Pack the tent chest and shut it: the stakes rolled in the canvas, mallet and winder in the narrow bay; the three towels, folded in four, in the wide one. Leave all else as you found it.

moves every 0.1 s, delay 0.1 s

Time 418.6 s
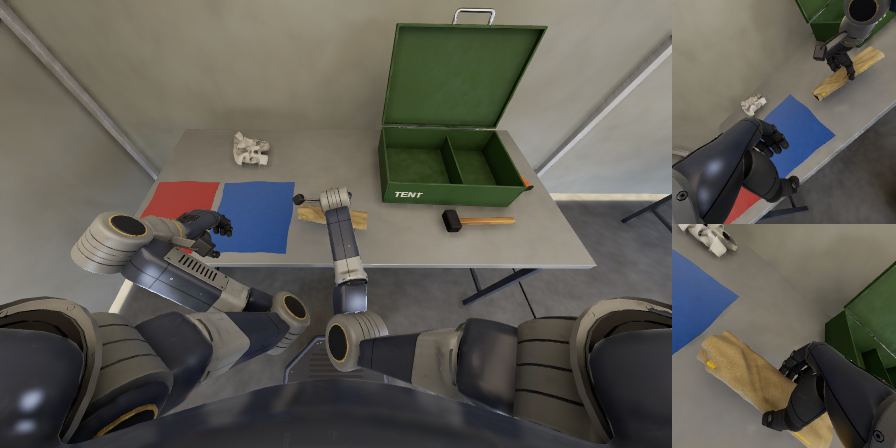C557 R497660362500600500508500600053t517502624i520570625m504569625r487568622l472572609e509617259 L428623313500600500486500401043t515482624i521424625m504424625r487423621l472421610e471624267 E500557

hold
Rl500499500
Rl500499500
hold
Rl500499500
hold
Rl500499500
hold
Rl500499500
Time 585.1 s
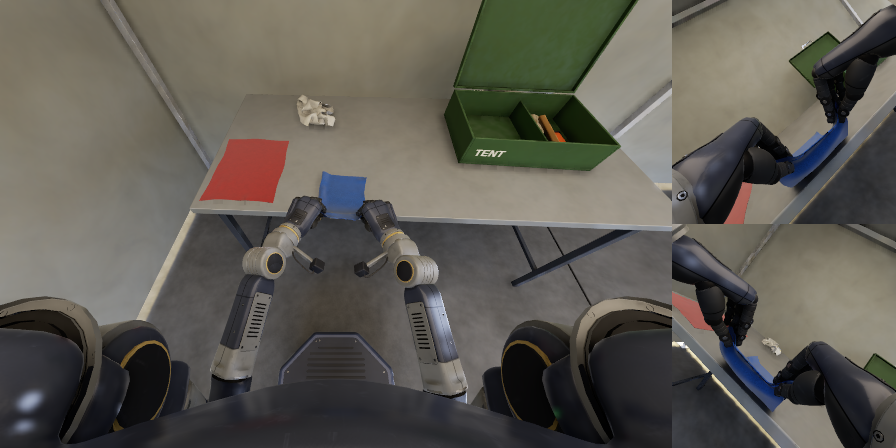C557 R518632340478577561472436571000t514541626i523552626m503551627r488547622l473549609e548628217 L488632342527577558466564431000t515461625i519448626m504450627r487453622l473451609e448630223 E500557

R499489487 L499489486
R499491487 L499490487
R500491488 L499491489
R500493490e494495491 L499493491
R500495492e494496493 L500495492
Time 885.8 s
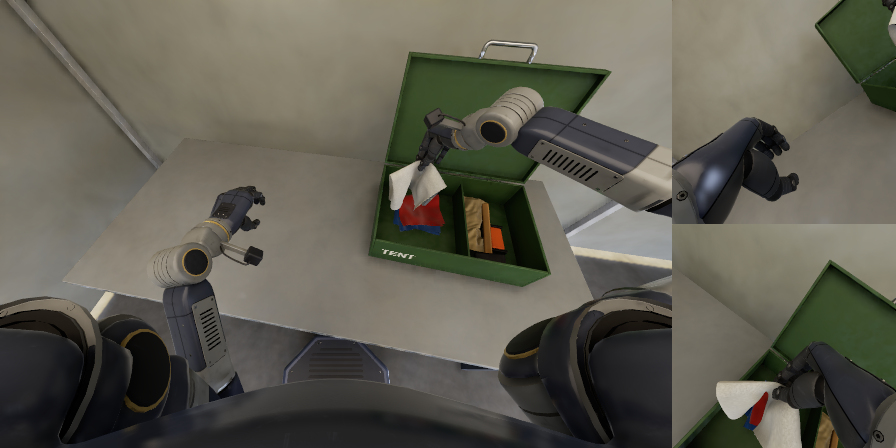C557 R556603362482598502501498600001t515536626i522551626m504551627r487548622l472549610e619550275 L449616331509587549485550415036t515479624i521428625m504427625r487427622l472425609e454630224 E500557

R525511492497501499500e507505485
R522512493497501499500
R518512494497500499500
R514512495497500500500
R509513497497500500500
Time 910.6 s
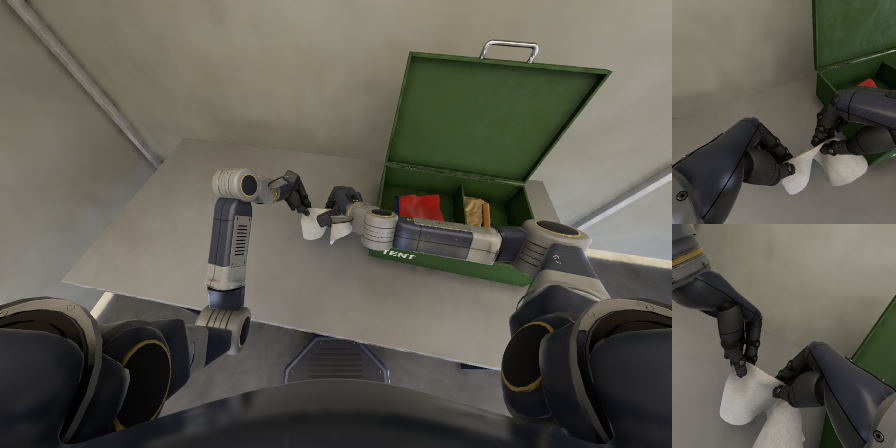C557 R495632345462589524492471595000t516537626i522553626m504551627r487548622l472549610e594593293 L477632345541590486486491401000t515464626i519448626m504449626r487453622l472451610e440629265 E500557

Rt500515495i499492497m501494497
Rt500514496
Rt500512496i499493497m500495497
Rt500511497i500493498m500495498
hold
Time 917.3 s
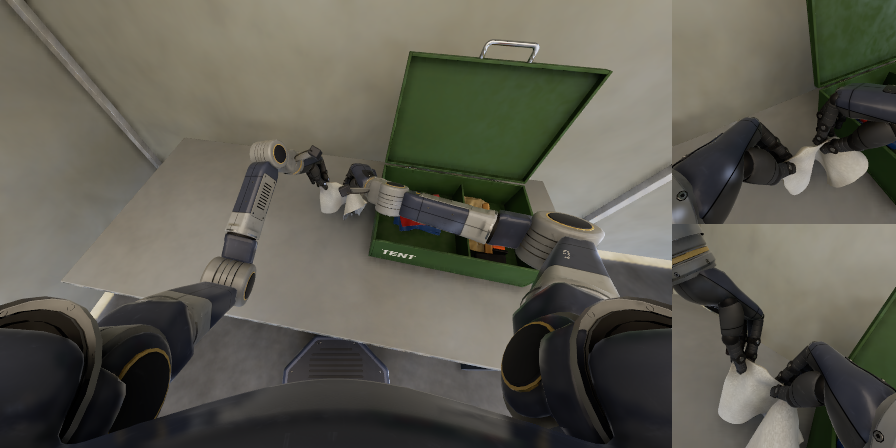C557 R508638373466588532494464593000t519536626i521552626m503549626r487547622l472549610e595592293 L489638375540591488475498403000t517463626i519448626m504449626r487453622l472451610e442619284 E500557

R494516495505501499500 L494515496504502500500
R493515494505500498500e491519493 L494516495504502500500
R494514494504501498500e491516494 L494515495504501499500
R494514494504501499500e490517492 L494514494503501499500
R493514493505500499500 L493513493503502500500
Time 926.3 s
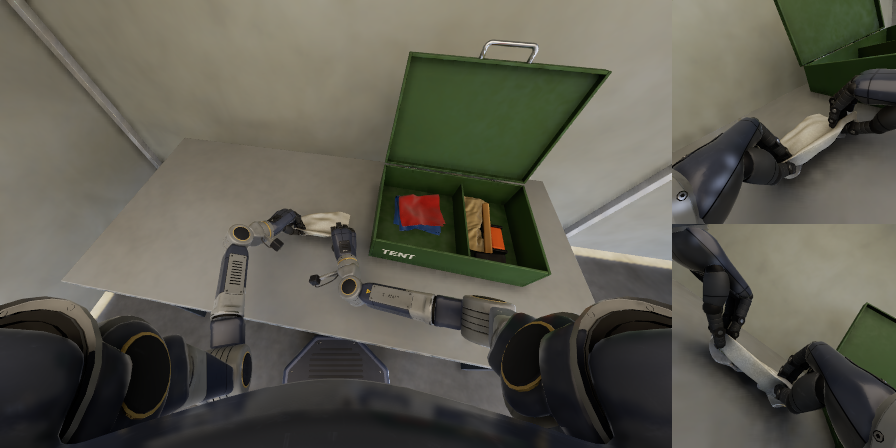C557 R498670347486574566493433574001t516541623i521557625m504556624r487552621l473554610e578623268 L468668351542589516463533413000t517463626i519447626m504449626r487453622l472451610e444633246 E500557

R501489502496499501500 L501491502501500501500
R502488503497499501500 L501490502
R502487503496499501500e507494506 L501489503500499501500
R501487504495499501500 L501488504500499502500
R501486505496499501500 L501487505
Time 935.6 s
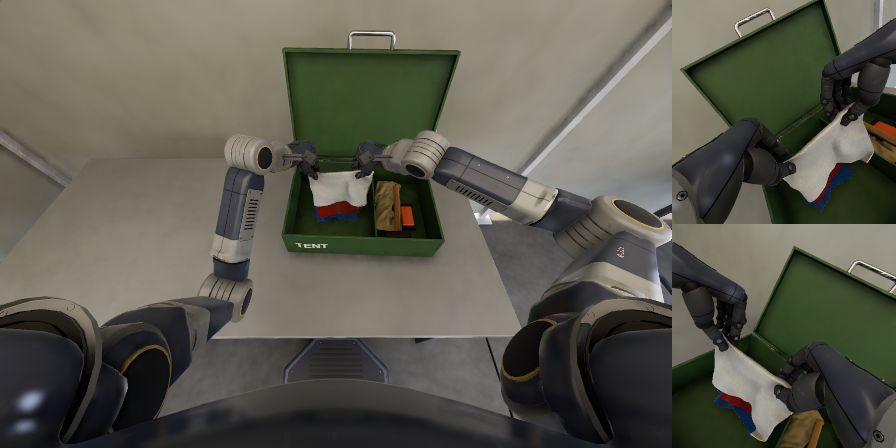C557 R514616364471595511474481595000t516540623i521556625m504555625r487551622l473553610e604578292 L484616364528595512476519405000t517463626i519448626m504449626r487453622l472451610e440623278 E500557

R498521501498499500500e497506501 L498522500498499500500
R498521501498499501500e496507501 L498521501498500501500
R499520501498499500500 L498520501498500501500
R499518501498500500500 L498519501498500500500
R499517501498500500500 L499516502498500500500
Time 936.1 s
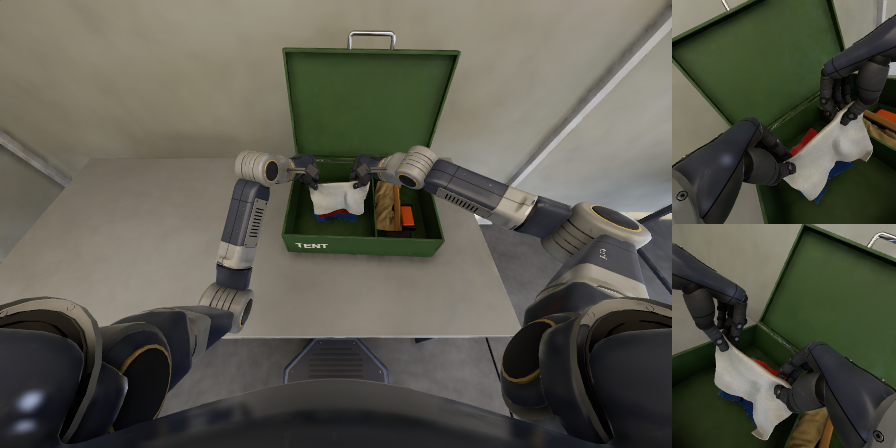C557 R513628365470595507472485595000t516540623i521556625m504555625r487551622l473553610e602582292 L483628365527596509476515404000t517463626i519448626m504449626r487453622l472451610e441625273 E500557

R499515503498500500500 L499514502498499501500
R500512504498500499500 L500513504498500501500
R500511505498500499500 L500512505498500500500
R500510507498500499500 L499510506498500500500
R499509508498500499500 L499509508498500501500
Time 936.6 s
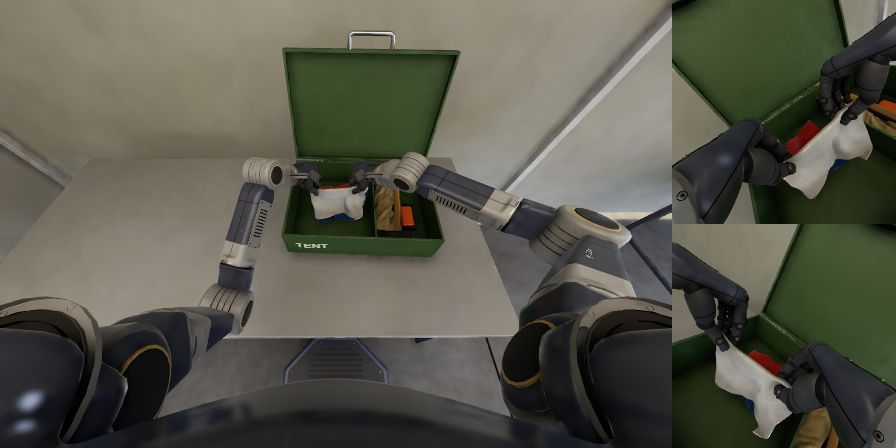C557 R513636368471596503472489595000t516540623i521556625m504555625r487551622l473553610e598584294 L483636367526596505476511403000t517463626i519448626m504449626r487453622l472451610e441625274 E500557

R499508509498500499500 L500509509498500501500
R500508509497500500500e492496509 L500509509497500501500
R500509509497500500500e492496508 L500509509
R500509509498500499500 L499508509498500501500
R499509508498500499500 L499509509498500501500
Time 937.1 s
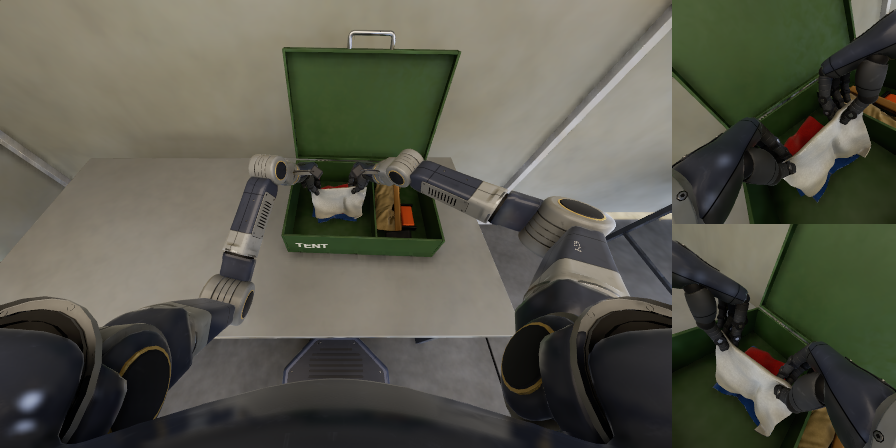C557 R513642373472596497472494596000t516540623i521556625m504555625r487551622l473553610e594583298 L483642373525597500476506403000t517463626i519448626m504449626r487453622l472451610e441622279 E500557

R500509508 L500509509498500500500
R500509509499500499500 L500509508498500500500
R500509509498500499500 L499508509
R500508509 L499509509499499501500
R500508509498501500500 L500509509498499501500
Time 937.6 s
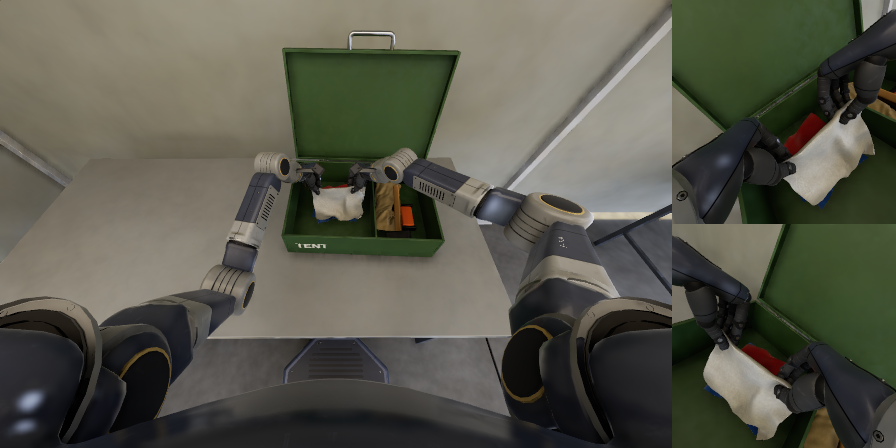C557 R513647378473596494472498596000t516540623i521556625m504555625r487551622l473553610e589584301 L483647378524597496476502403000t517463626i519448626m504449626r487453622l472451610e442620283 E500557

R500508509498501499500 L500508509
R500508509499500499500 L499508509499500500500
R500508509499500500500 L499508509499500500500
R500508509499500500500 L500508509499500501500
R500508509 L500507509499500501500
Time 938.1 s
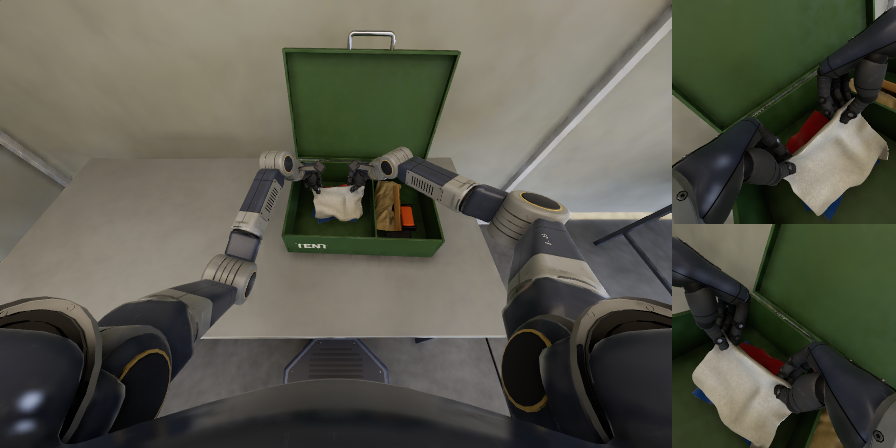C557 R513652383474596491472501596000t516540623i521556625m504555625r487551622l473553610e584586303 L483652383523597493476499403000t517463626i519448626m504449626r487453622l472451610e442617287 E500557

R500507508500500499500 L499507508
R500507508 L499508507
R500507508499500500500 L500508507500500500500
R500507507 L500507508
R500507507 L499506508499500500500
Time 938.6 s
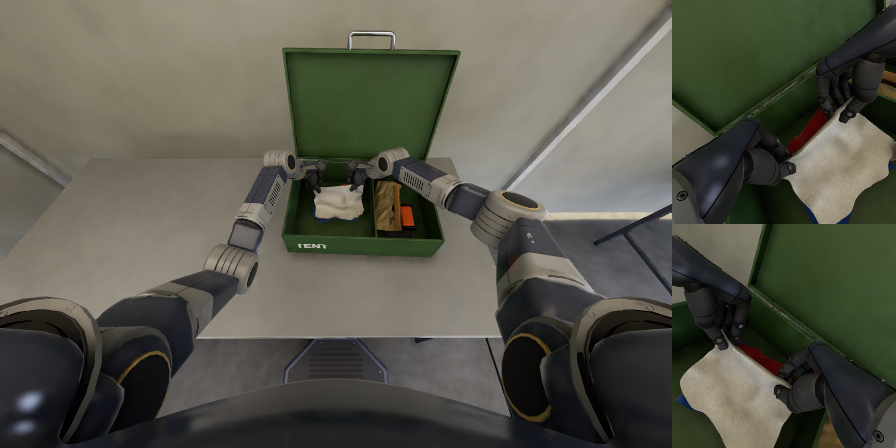C557 R513657389474596489472503596000t516540623i521556625m504555625r487551622l473553610e576588306 L483657388523597492476497403000t517463626i519448626m504449626r487453622l472451610e444613293 E500557

R500506507 L499506507
R500505506500500499500 L500506505
R500504505 L500505505
R500504504 L500505505
R500505504 L499504505
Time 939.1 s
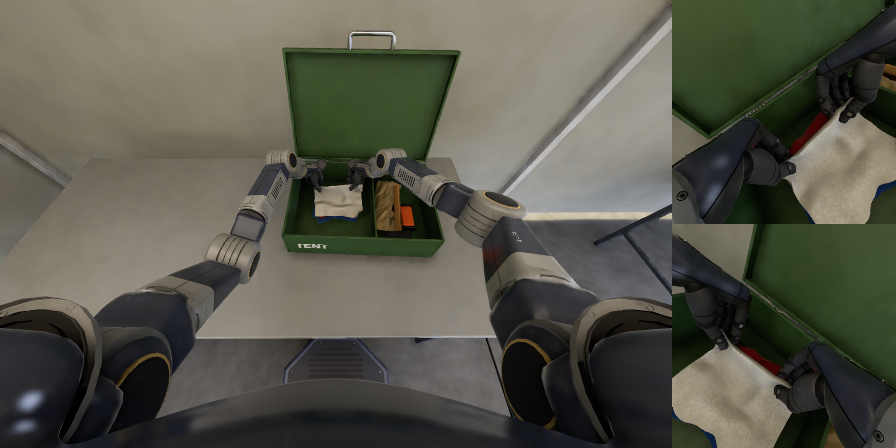C557 R513660392475596489472504596000t516540623i521556625m504555625r487551622l473553610e571589307 L483660392523597491476496403000t517463626i519448626m504449626r487453622l472451610e445609296 E500557

R501504504 L499504503
R500503502 L500503503
R500502501 L500502502
R500501500 L500501500
hold
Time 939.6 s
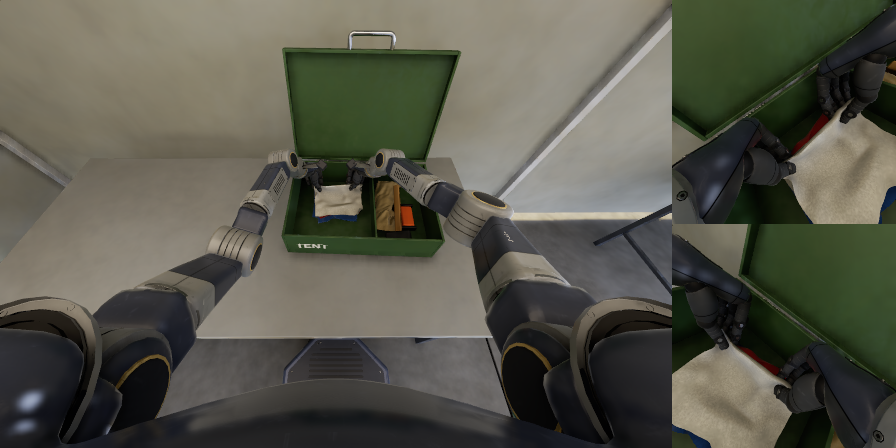C557 R513663395475596489472504596000t516540623i521556625m504555625r487551622l473553610e566590308 L483663395523597491476496403000t517463626i519448626m504449626r487453622l472451610e447606298 E500557

hold
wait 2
R501498498
L500498498
R501498498
hold
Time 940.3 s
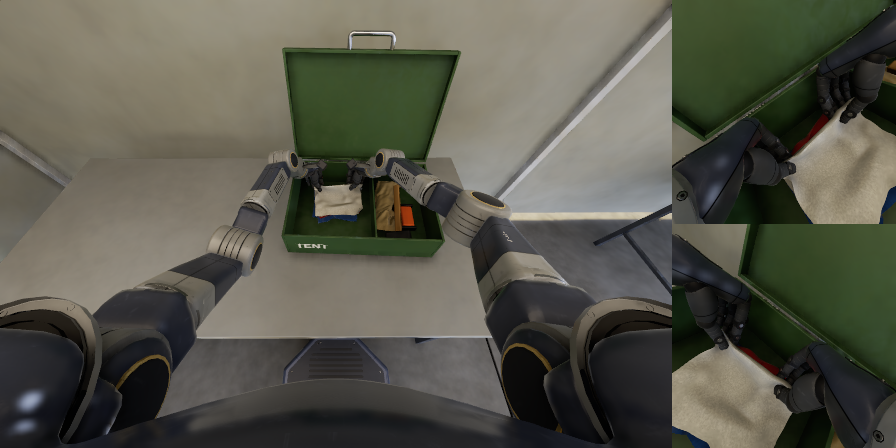C557 R513663395475596489472504596000t516540623i521556625m504555625r487551622l473553610e566590308 L483663395523597491476497403000t517463626i519448626m504449626r487453622l472451610e447607298 E500557

hold
R500499500499500500500 L500501500499500500500
R500500501498500499500 L500502501497500501500
R500501501498500499500 L500500502
R500500501 L500499502
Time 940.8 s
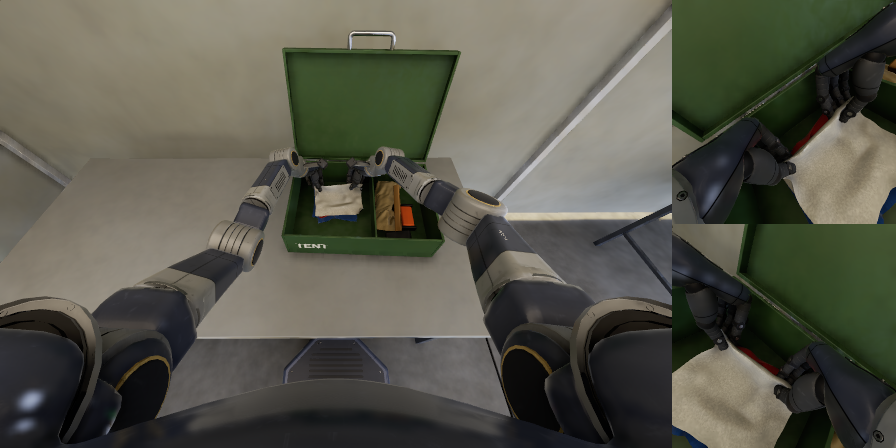C557 R513663396476596486472506596000t516540623i521556625m504555625r487551622l473553610e563590309 L483663396522597488476494403000t517463626i519448626m504449626r487453622l472451610e448604301 E500557

R499498501499500500500t500510496i499493497m500498499r500502500l500502500 L500499502t500482493i501509496m500503497r500497500l500497500
R499498501t499500499i499500499m500502500r500507500l500505500 L501499501500500500500t499490496i502504498m500500498r500495500l500495500
R499498501t499492501i500506500m500507500r501508499l500508500 L501498501t498505498i502491499m500489499r500486500l499484501
R499498501i500505500m500505500r500508500l499508500 L501498501t498499499i500498499m501497500r500494500l500495500
R498497500t499487502i500510501m500509501r500510500l499511500 L501498501t497508499i500490499m501489500r501492499l501491500
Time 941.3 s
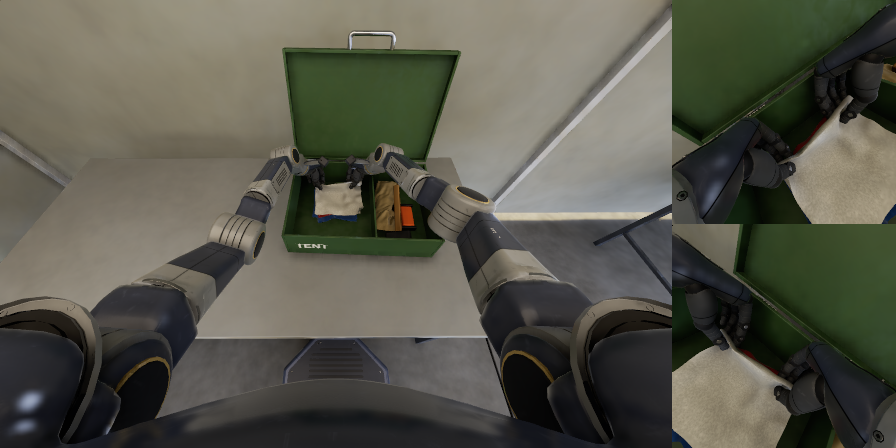C557 R513663398475596486472507596007t515537623i521559625m504559625r488558621l473559610e558589310 L483663397522597488476493403004t516463624i521444625m504443625r487444622l471441610e449601302 E500557

R499497499t500494501i500504501m500504501r500506501l500507500 L501497500t499504500i500495500m500496500r500496500l501497499
R499496499t500494500i500505500m500506500r500507500l501507500 L500496499t500510500i500490500m500491500r500491500l501493499
R499495498t500498500i500501500m500502500r500503500l501503499 L500495499t500504500i500497500m500497500r500494500
R499491498t500497500i500502500m500503500r500503500l500503500 L500492499t500506500i500495500m500495500r500493500l500493500
R500488498i500502500r500504500l500502500 L500489498
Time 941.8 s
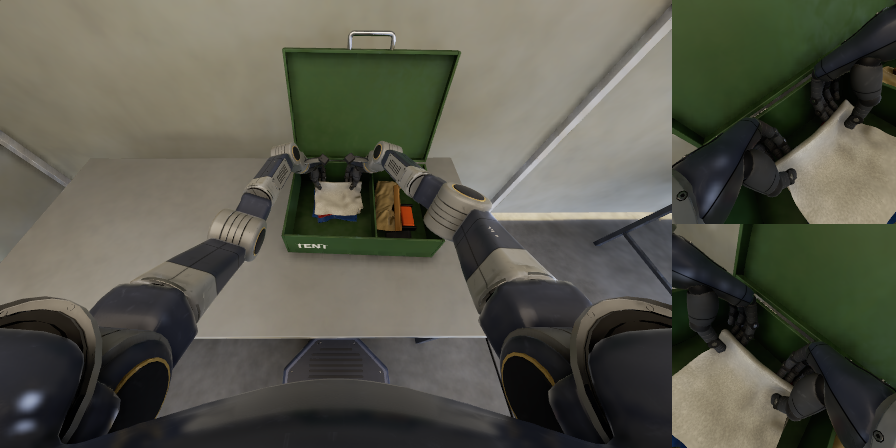C557 R512662398476596485472507596025t515527625i521567626m504567625r488566621l473569609e557588310 L484661398522597488476493403023t515472624i521434625m504434625r488434622l473433609e449599304 E500557

R501485498 L499486498
R501483498r500504500 L500485498
R501482499e508490503 L500484498
R501482499m500501500r500504501 L500484497m500499500
R501481497501500500500r500504501 L500483496
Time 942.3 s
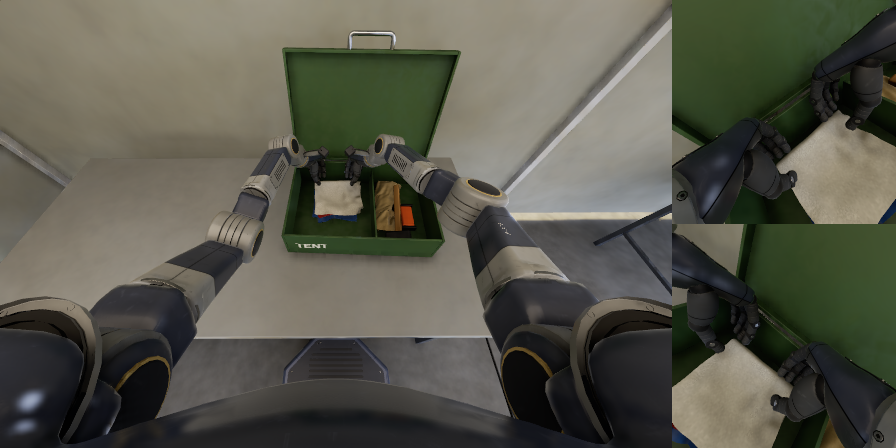C557 R512654399475596486472507596027t515526625i521568625m504568626r488570622l473571609e563584311 L484654398522597488476493403028t515475624i521432625m504432625r487431622l472429609e448601303 E500557

R499481493502500501500t500499500i500501500r500501500l500501500 L500481494502500499500t500501500i500499500r500499500l500499500
R500480490503500501500r500499500 L499480491503500499500
R501480489504500501500 L499481489504500499500
R500481488504500501500r500499500 L500482489504500499500
R500483488504500501500 L500484489504500499500
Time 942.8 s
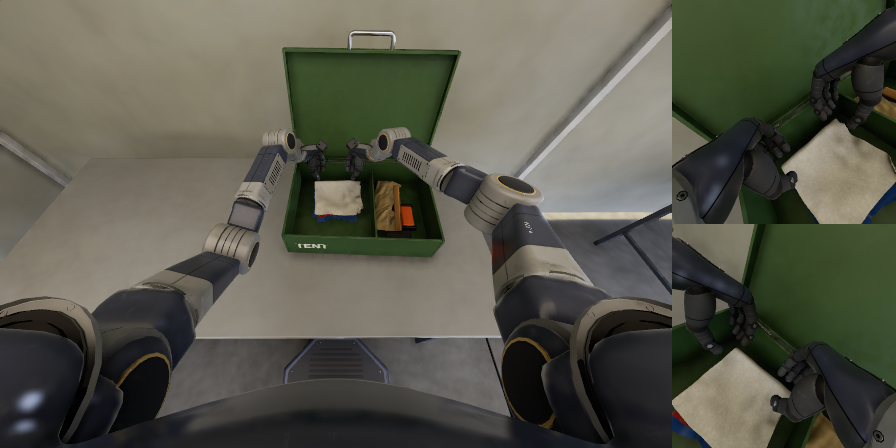C557 R512643395474596492472501596029t515525625i521569625m504569626r488570622l473572609e576581309 L484644394523597494477499403029t515475624i521431625m504431625r487430622l472429609e445607298 E500557

R500486490503500501500 L500486491503500499500
R500490492502500501500e509495498 L500489492502500499500
R500494495 L500493495
hold
L499500499500501500500
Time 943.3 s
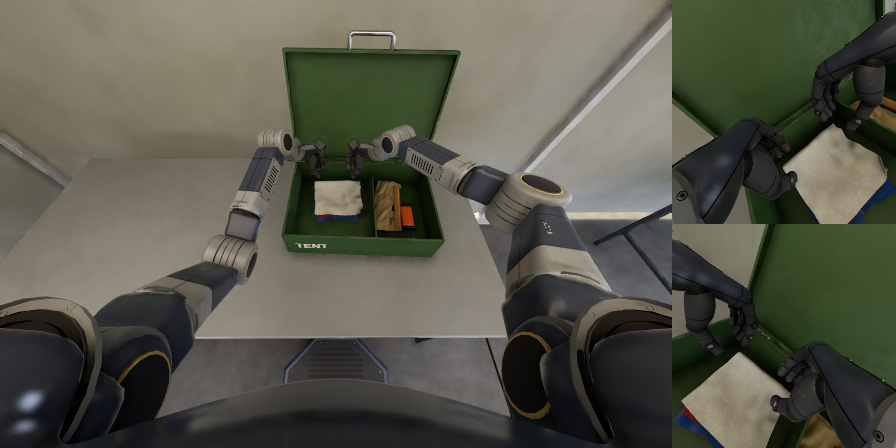C557 R512639392473596495472497596029t515525625i521569625m504569626r488570622l473572609e581579307 L484639392524597497477503403029t515475624i521431625m504431625r487430622l472429609e443610295 E500557

hold
R499499498501500500500
hold
hold
R501489499502501500500t500499500i500501500m500501500r500501500l500501500 L497492495502500500500t500501500i500499500m500499500r500499500l500499500
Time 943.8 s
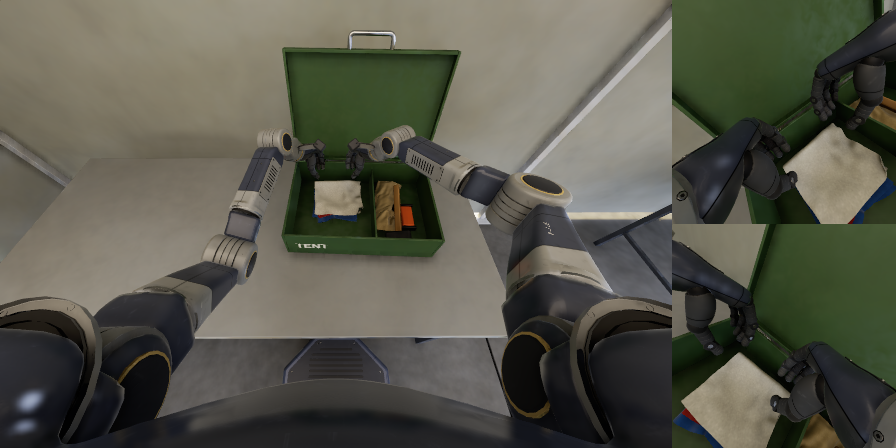C557 R512639392473596496472496596029t515525625i521569625m504569626r488570622l473572609e582579307 L484639392524597497476503403029t515475624i521431625m504431625r487430622l472429609e443610295 E500557

R502477499505503499500t500498500i500502500m500502500r500502500l500502500 L494485490503500500500m500498500l500498500e492505495
R503466499508504497500 L490480486504500500500
R503460499509505497500t500497500i500502500m500503500r500502500l500502500e511476500 L487477483504500500500t501502500i500498500m500498500r500498500l500498500
R504456501510506497500l500502500e509475500 L485476481505500500500
R504454502510506497500t501498500i500502500m500502500r500502500l500502500e507477500 L483477480505500500500t500502500i500498500m500498500l500498500
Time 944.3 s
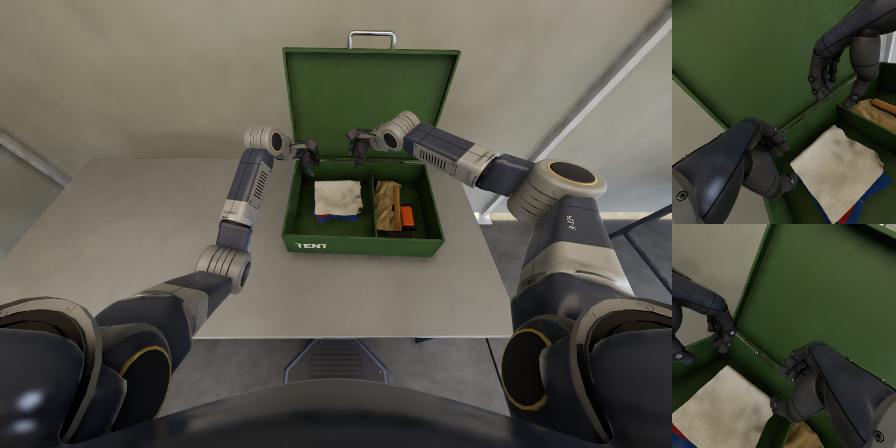C557 R514624393477597510479485597034t514522625i521571625m504572626r488572622l473574609e587571307 L479630386524597504476510403033t515477624i521429625m504429625r487429622l472426609e440614291 E500557

R503454503510506497500e505478500 L482480479505500500500m500499500l500499500
R504455504509506497500t500498500i500502500m500502500r500502500l500502500 L481483478505500500500t500502500i500499500m500499500r500499500l500499500
R504455504508506497500t500498500 L479487478505500500500m500499500l500499500
R503455505508505497500t500497500i500502500m500502500r500502500l500502500e497479502 L478490478505499501500t500502500i500498500m500498500r500498500l500498500
R503454507509505497500t500498500e496478502 L476491476505499501500
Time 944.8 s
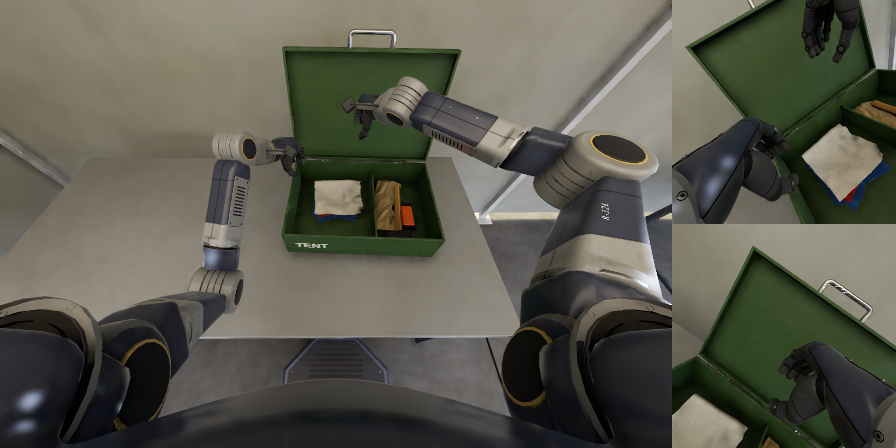C557 R517596397485594530489468594040t515519625i521574625m504574626r488575622l473577610e590556307 L467620374524596515477521405037t515479624i521427625m504427625r487427622l472424609e435621279 E500557

R504453510509505498500t500498500i500502500m500502500r500502500l500502500e493478503 L474491475505499501500t500502500r500498500l500498500
R504453511508505498500 L472493474505499502500m500499500
R503454513507506498500t500498500i500502500m500502500r500502500l500502500 L472494473505499502500t500502500i500499500m500499500r500498500
R503457514507505498500i500501500 L471494473505498502500m500499500l500499500
R502460515507505498500i500501500e487485504 L470496473505498502500t500502500i500498500m500498500r500498500l500498500
